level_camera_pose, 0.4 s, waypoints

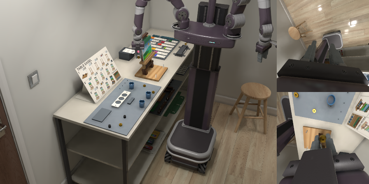R 4 1058 2076, 5 100 6, -100 5 6, 21. L 802 888 1716, 19 96 20, -77 27 -58, 40. Base. Camera 2112, 0 56 83, 100 0 0
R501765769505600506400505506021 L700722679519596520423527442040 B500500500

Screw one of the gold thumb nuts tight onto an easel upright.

R500738794514599500406513531000 L700722679519596519423527442040
